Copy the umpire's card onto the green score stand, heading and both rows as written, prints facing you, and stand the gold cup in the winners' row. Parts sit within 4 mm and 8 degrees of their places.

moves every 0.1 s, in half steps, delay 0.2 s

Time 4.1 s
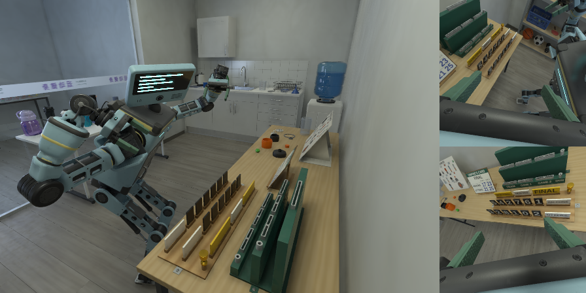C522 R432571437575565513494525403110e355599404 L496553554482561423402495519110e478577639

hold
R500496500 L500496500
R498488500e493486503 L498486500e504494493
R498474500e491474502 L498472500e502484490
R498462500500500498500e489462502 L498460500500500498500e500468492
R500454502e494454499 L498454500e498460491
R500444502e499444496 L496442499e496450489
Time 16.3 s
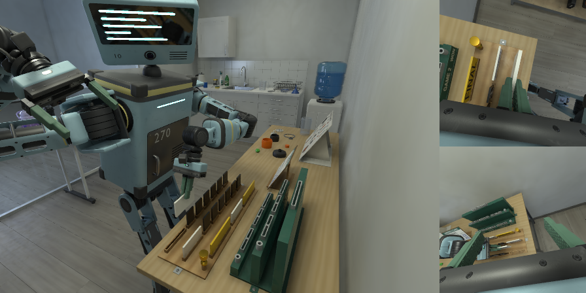C522 R438529361574565483457525413110e344548363 L478613412483592465411500545005e535571495

L597524555
L597524555
L597524555
L599526555
L599526555
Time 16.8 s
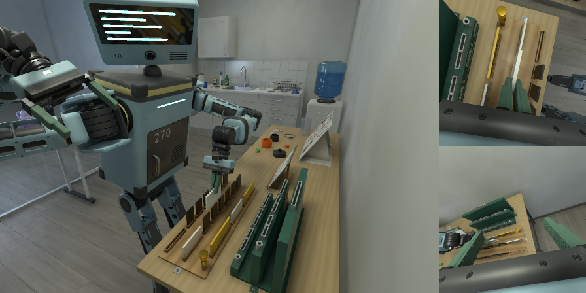C522 R438529361574565483458525413110e344548363 L503619427482592465411500545005e542572520

L595524555500498500500e505490575
L597524553
L598524551
L600524550
L599522545
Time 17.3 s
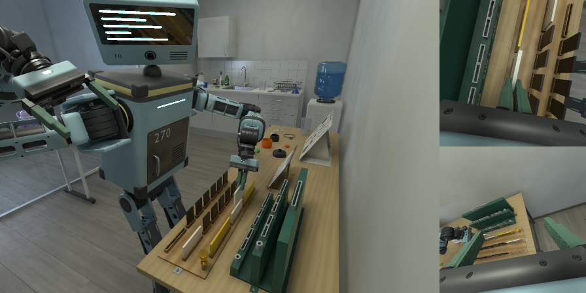C522 R438529361574565483457525413110e344548363 L529625442483592464410500544005e543570539

L589520535
L575518524
L553512509
L533508501
L515504497
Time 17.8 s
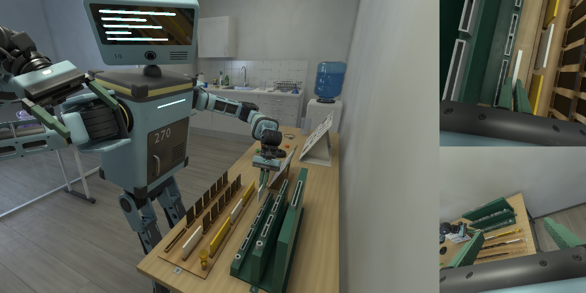C522 R438529361574565483457525413110e344548363 L552631452482592464410500544005e542571544

hold
hold
hold
L498502500
L498506498
L498510498
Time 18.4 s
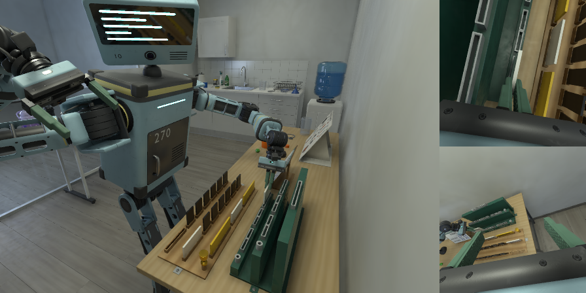C522 R438529361574565483457525413110e344548363 L555631451483592464410500544005e542571543

L500510500
L500510500
L500510500
L500512500
L500512500
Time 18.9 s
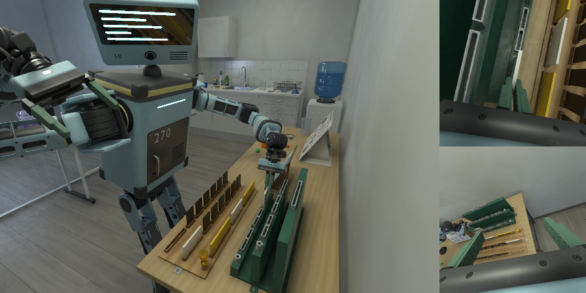C522 R438529361574565483457525413110e344548363 L555634451483592464410500544005e542572543

L500512500
L500510500
L500512500
L500510500
hold
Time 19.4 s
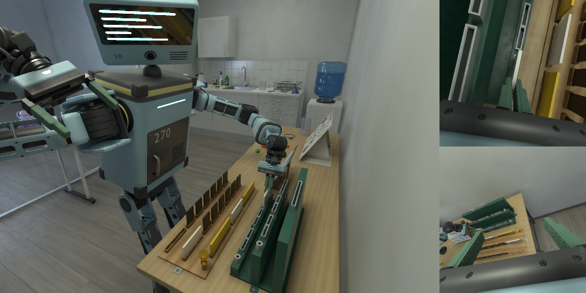C522 R438529361574565483457525413110e344548363 L555637451483592464410500544005e541574542

hold
L500502500500500500523
hold
L500502500
hold
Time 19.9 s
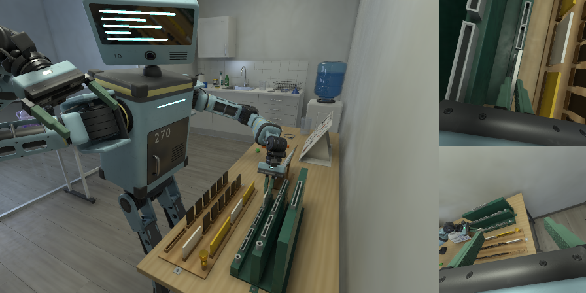C522 R438529361574565483457525413110e344548363 L555638451483592465410500544023e541574542

L500498500
L500490500
L500480500
L502470500
L498464500
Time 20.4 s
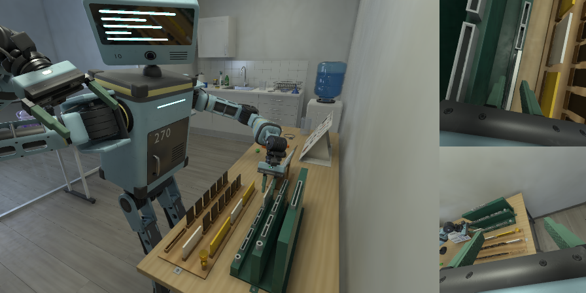C522 R438529361574565483457525413110e344548363 L555636451483592464410500544028e541573543

L483456494
L464450488
L435454480502500500500
L414462474e507482487
L400472469
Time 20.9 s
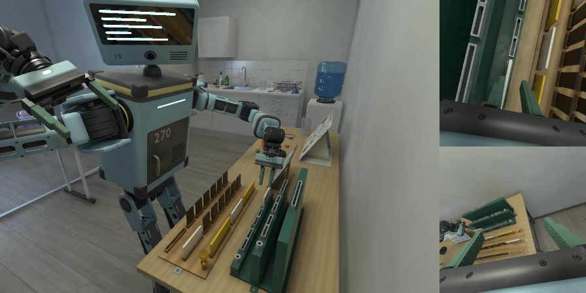C522 R438529361574565483457525413110e344548363 L548624449483592465410500544028e543569543

L394476468
L394482468502500498500
L392486467
L392490467
L393494465
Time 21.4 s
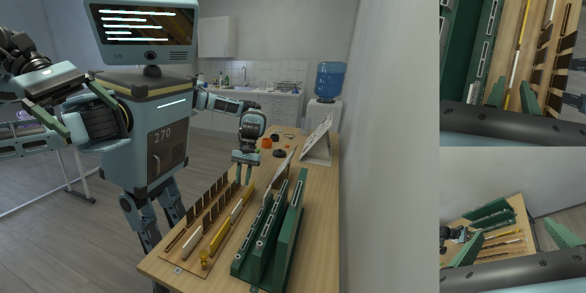C522 R438529361574565483457525413110e344548363 L520619440484593466410501544028e544568534

L392498467
L392504467
L394514468502502500500
L398524468e475522415
L410542471
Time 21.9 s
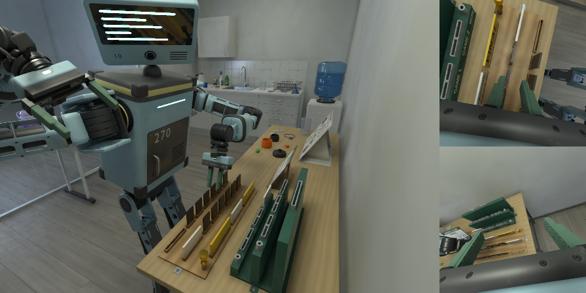C522 R438529361574565483457525413110e344548363 L491619431484593467410500544028e541573514

L425558476
L452568486500500500500
L475568493
L490556498
L496542499
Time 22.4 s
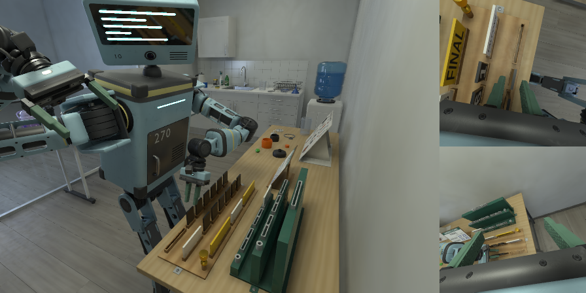C522 R437529361574565483457525413110e344548362 L474634425484593467411500545028e533583502

L500530500
L500522500
hold
hold
L500500500
